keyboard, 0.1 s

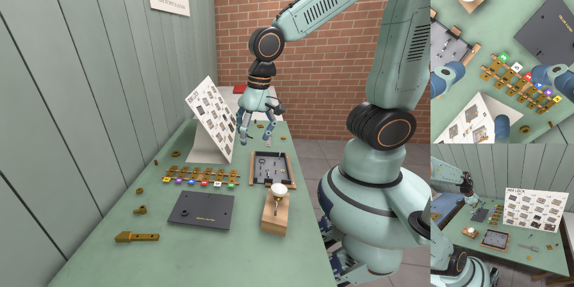R 90 276 531, -12 99 2, -99 -12 0, 72, tips 0 -50 147, 36 21 147, -36 21 147. Base. Camera 524, -3 49 87, 100 6 0

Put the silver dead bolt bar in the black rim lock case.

> d7 f7 w19 k1 e8 j1 x11 thumb 0 6 0
